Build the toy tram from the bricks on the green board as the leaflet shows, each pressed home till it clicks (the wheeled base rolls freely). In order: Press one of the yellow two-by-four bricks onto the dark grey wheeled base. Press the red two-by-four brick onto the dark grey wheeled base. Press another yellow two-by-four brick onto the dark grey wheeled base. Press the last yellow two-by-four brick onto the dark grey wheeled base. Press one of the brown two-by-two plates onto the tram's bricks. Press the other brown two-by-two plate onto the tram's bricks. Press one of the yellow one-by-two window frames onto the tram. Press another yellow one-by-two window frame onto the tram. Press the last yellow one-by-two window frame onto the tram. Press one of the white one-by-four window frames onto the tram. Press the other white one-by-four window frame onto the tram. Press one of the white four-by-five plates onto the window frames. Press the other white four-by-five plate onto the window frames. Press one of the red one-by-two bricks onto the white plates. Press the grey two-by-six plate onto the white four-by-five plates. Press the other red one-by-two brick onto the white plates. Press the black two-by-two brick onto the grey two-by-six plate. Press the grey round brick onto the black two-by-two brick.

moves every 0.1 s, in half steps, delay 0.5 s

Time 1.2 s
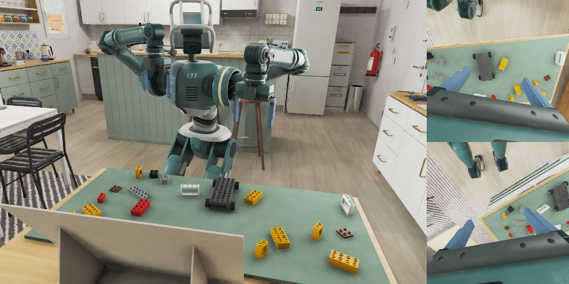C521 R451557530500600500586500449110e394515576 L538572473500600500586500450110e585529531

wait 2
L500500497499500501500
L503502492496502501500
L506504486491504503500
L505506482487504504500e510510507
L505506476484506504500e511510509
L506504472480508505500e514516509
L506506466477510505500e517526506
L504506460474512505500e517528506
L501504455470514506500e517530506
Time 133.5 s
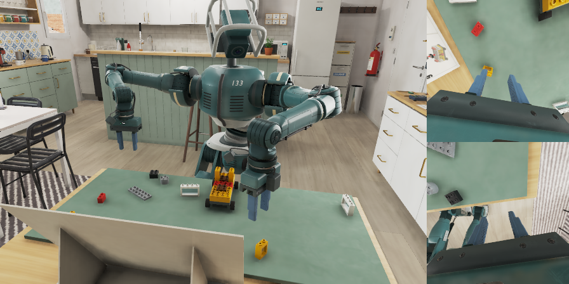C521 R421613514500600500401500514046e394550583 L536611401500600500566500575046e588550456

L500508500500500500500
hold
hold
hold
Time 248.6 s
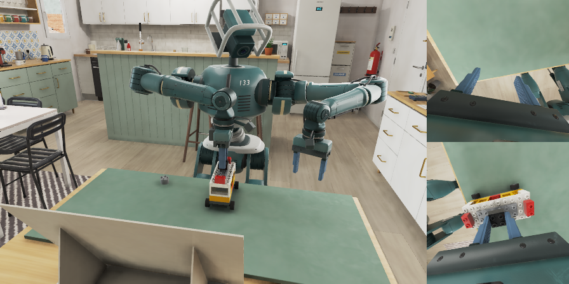C521 R514603460500600500481500402030e447541493 L585613462500600500420500561075e648549502

R500508500
R503506500501498501500
R504504499501496501500
R503504500500500500500
R499504501499504499500
hold
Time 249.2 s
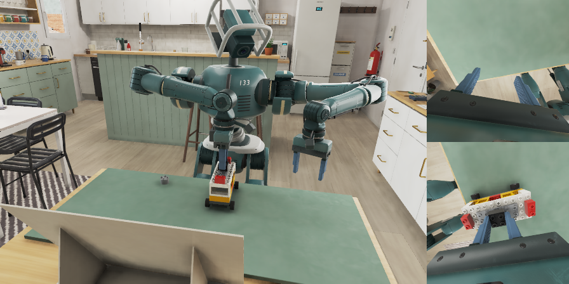C521 R514605461500600499480499402030e447541493 L585613462500600500420500561075e648549502

R500506500500500500500
R500512500
R500516500
R500520500
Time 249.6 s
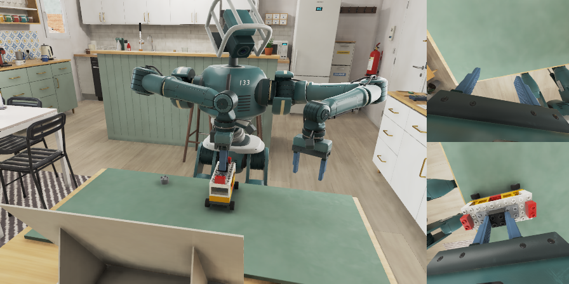C521 R514605461499600500481500402030e448542493 L585613462500600500420500561075e648549502

R500520500
R500522500
R500520500501500501500
R500516500
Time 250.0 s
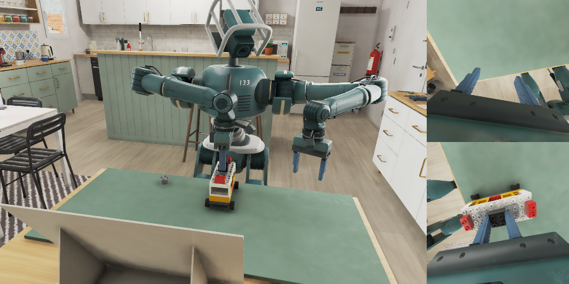C521 R514606461499600499480499402030e448542493 L585613462500600500420500561075e648549502

R500508500
R500506500e501494501
R500502500
hold
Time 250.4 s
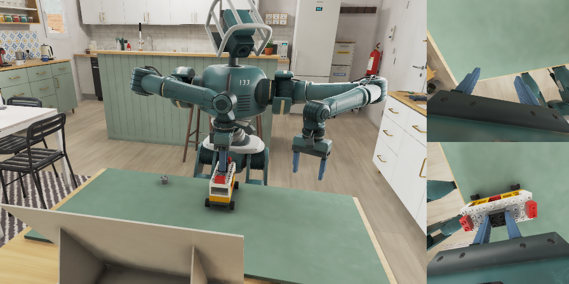C521 R514606461500600499480499402030e448542493 L585613462500600500420500561075e647549502

hold
R500502500
hold
hold
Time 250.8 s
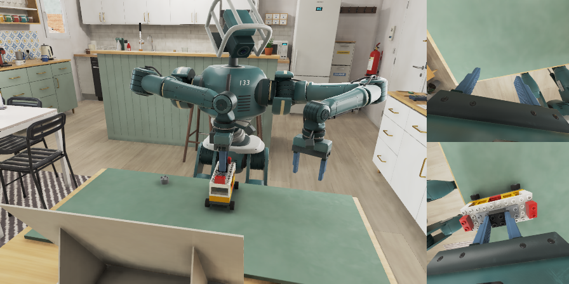C521 R514606460500600500480500402030e448542493 L585613462500600500420500561075e648549502

hold
hold
R500502500500500500512
hold
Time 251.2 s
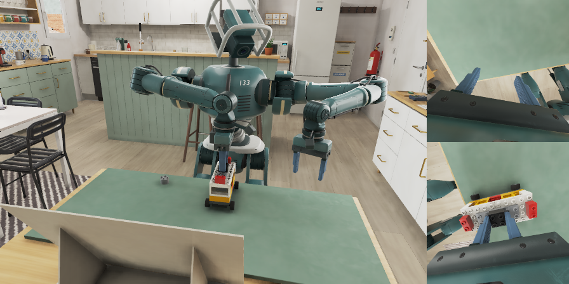C521 R514606461499600500480500402030e448542493 L585613462500600500420500561075e648549502

hold
hold
R500494500
R500486500
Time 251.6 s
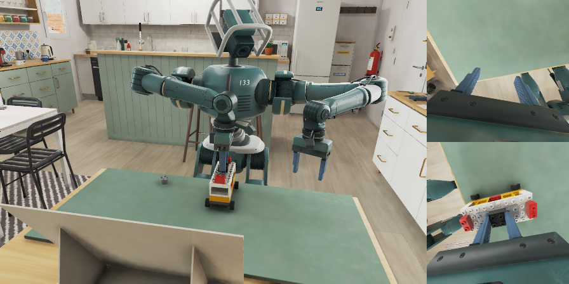C521 R514606461499600500480500402030e448542493 L585613462500600500420500561075e648549502

R499476499
R497464500
R489464505
R471474513500502500500
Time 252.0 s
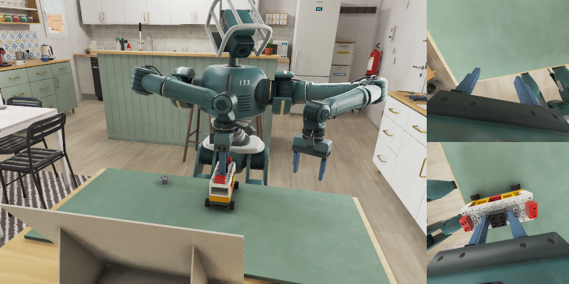C521 R514606461499600500481500402042e448542493 L585613462500600500420500561075e648549502

R451492522500506500503
R434508530500510500500
R420520538500514500500
R413528542501518501500
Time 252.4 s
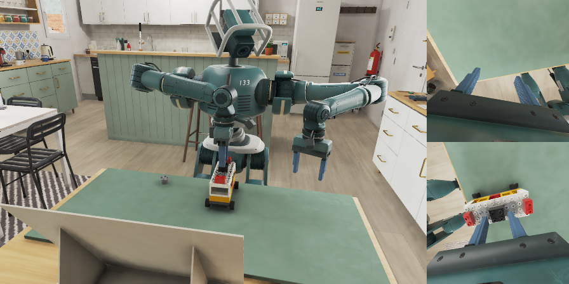C521 R514600461500600500481500402042e448539494 L585613462500600500420500561075e648549502

R408534543503522500500e417512552
R407536545501522499500e419512560
R407536545500520500500
R408536543500520500500
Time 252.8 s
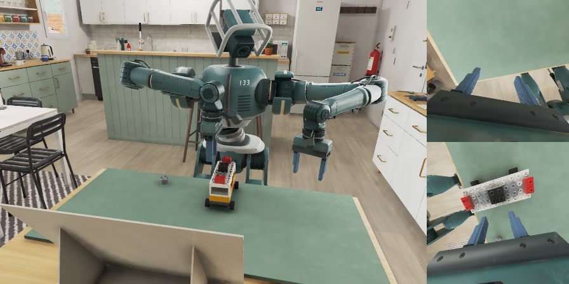C521 R502599466500600499475499403045e438538498 L585613462500600500420500561075e648549502

R413540539501520501500
R421544536501516501500
R441546528500510500500
R461548518500506500500
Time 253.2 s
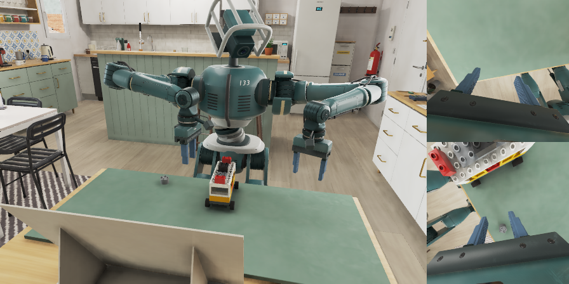C521 R483607475500600499461500408045e420540509 L585613462500600500420500561075e648549502

R480542508
R493532504
R499520501e500502497
R500508500
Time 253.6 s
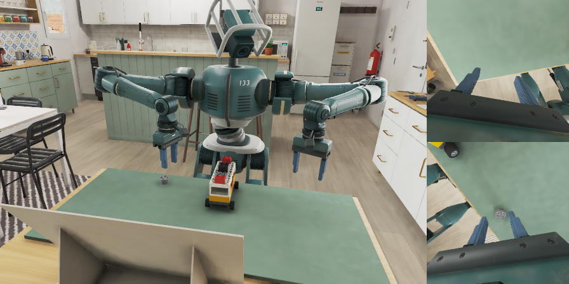C521 R465616483500600500449500414045e406546524 L585613462500600500420500561075e648550503

hold
hold
hold
hold
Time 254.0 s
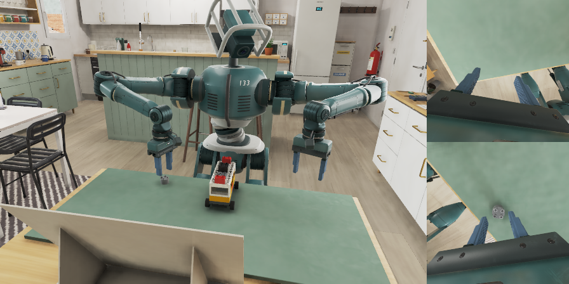C521 R461624485500600500448500415045e402551528 L585613462500600500420500561075e648550502

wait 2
R500504500
R500510500501500499500
R499516499
R499522499
R499526499
R500526500
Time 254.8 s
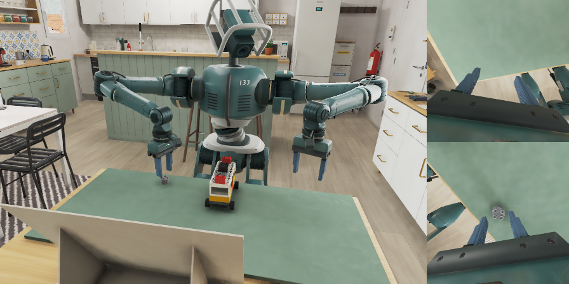C521 R461624485500600500448499415045e402550527 L585613462500600500420500561075e647549502

R500520500
R500512500
hold
hold
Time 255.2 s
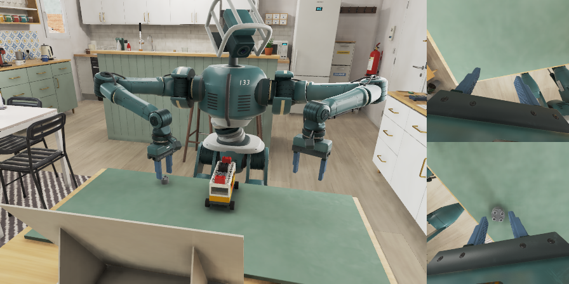C521 R461627485500600500448500415045e402552527 L585613462500600500420500561075e647549502

R500500500500500500474
hold
hold
hold
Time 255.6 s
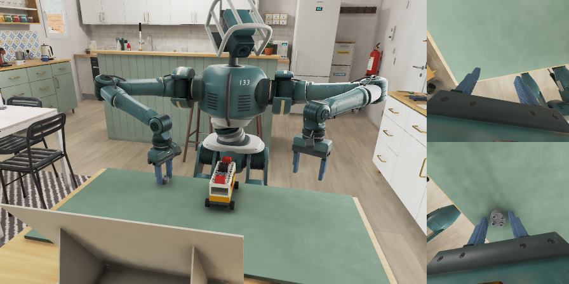C521 R461632485500600500448500415045e403554526 L585613462500600500420500561075e647549502

hold
hold
hold
hold
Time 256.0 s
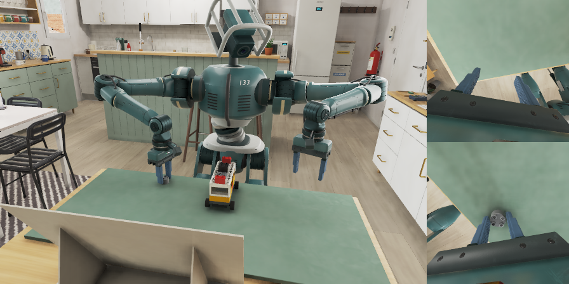C521 R461632485500600500447500415032e403554526 L585613462500600500420500561075e648549502

R500492500
R501480499
R511464495500498500500
R524452488500494500500
R544444480500484500500e528466465
R563440470500474500500
R574442465500466500500
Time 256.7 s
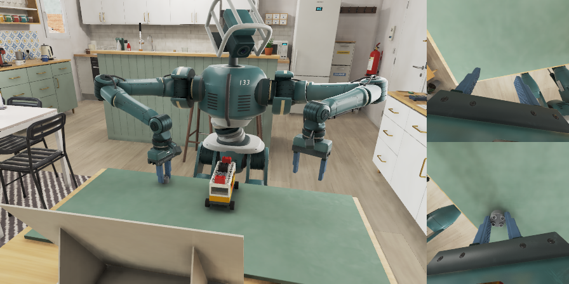C521 R461631485500600500447500415030e403554526 L585613462500600500420500561075e648549502

R583444462500462500500
R584446461500462500500
R587446461500462500500
R587446461500460500500
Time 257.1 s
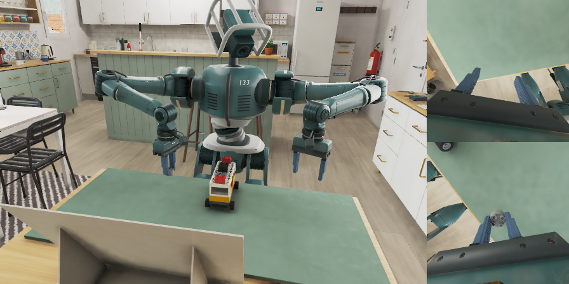C521 R468620482500600500455500411030e405549523 L585613462500600500420500561075e647549502

R586446460499460499500e576476455
R580450462499464499500e576474464
R574458465497470500500
R567472469499478501500
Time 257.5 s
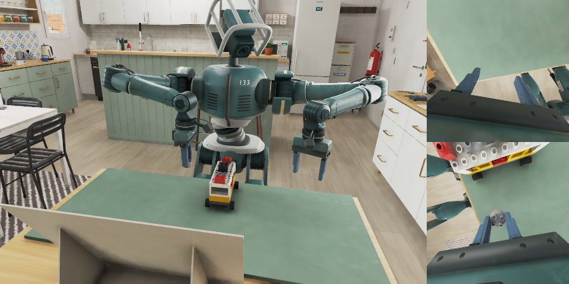C521 R485608474500600501481501402030e418543510 L585613462500600500420500561075e647549502

R556486474500486500500
R537506484
R519520491499498499500
R507526496
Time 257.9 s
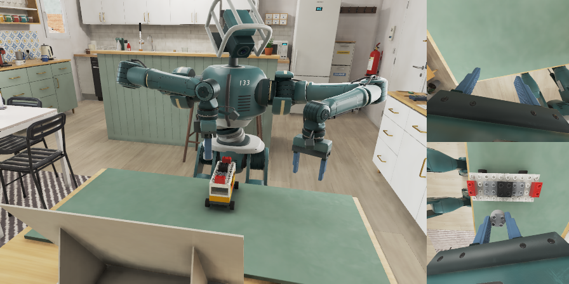C521 R503597466500600501509501400030e435538500 L585613462500600500420500561075e647549502

R503522500
R500514500
R500504500
hold
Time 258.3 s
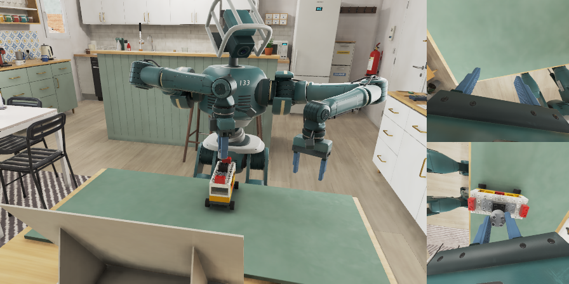C521 R514595461500600501518501402030e447537495 L585613462500600500420500561075e648549502

hold
R500500500
hold
hold
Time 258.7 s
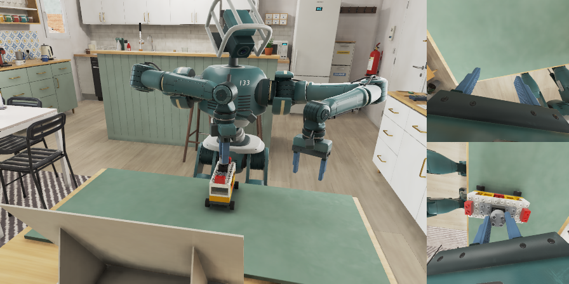C521 R514599461500600500518500402030e448539494 L585613462500600500420500561075e648549502

R499504501
R499508501
R497508500
R500506500
R503504500500498500500
R504504499500496500500
R501504499500500500500
R499506501500504500500
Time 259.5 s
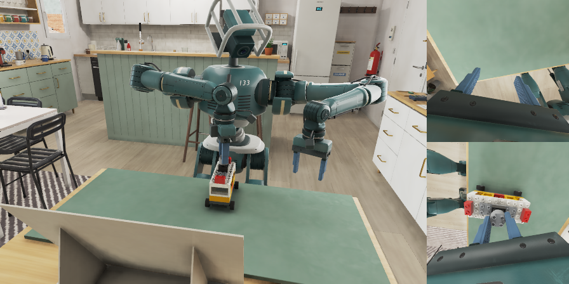C521 R514600461500600500518500402030e447540494 L585613462500600500420500561075e648549502

R499506501500502500500
R500508500
R500512500500498500500
R500518500
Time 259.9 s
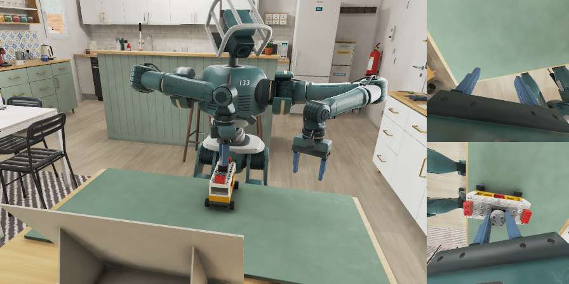C521 R514600461500600500519500402030e448540494 L585613462500600500420500561075e648549502

R500522500
R500522500
hold
hold
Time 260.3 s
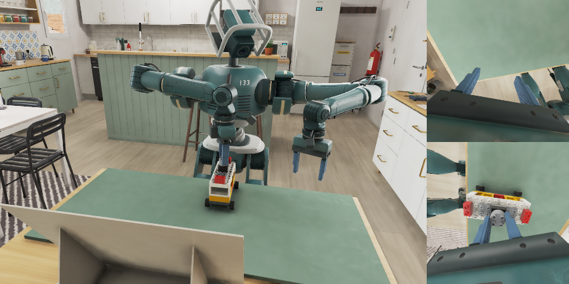C521 R514600461500600500518500402030e447540494 L585613462500600500420500561075e648549502

R500516500
R500510500
R499506499
R500504500
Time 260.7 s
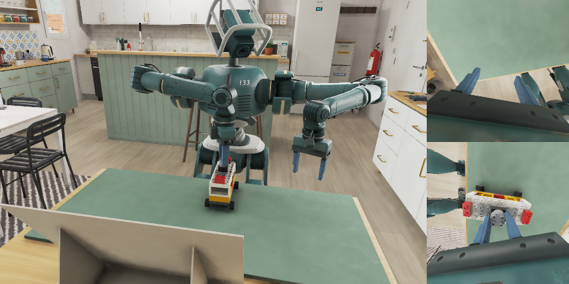C521 R514601461500600499518499402030e447541493 L585613462500600500420500561075e648549502

R500502500
hold
hold
R500502500500500500513
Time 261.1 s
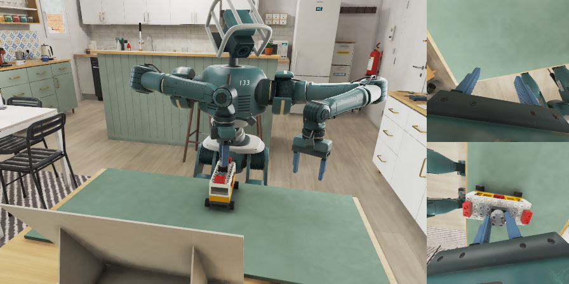C521 R514601461500600499518499402030e447541494 L585613462500600500420500561075e648549502

hold
hold
hold
R500496500
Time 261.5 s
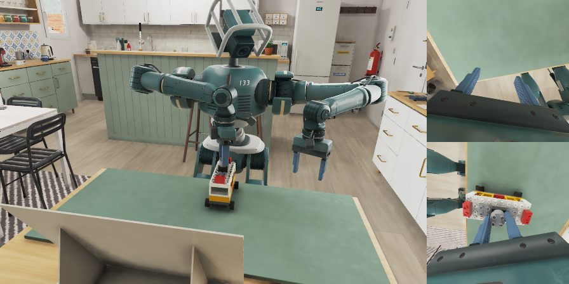C521 R514601461500600500518500402030e447541494 L585613462500600500420500561075e648549502

R500486500
R499472499
R496460501
R483456508
